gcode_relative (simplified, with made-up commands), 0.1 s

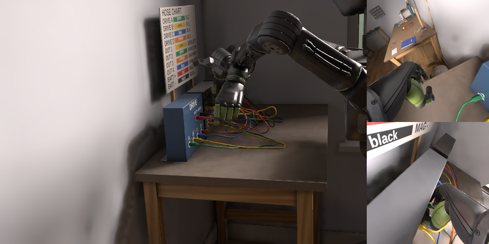R 576 -156 104, 18 12 -98, 7 -99 -11, 8, tips 18 30 107, 18 63 108, 6 43 74, -10 40 66, -22 39 60. L 469 214 138, 23 -1 -97, 1 -100 1, 9, tips 17 -30 106, 18 -64 108, 6 -43 74, -10 -40 66, -22 -40 59. Base. Camera 137 1486 504, 32 -91 -26, -95 -31 -7

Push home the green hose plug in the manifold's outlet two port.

T1 G91 G1 X0.0 Y0.0 Z0.0 A0.0 B0.0 C0.0 S4.2
T1 M100 (thumb) -0.1 4.8 0.1
T1 M100 (index) 1.4 -6.1 -0.5
T2 G91 G1 X0.0 Y0.0 Z0.0 A0.0 B0.0 C0.0 S8.8
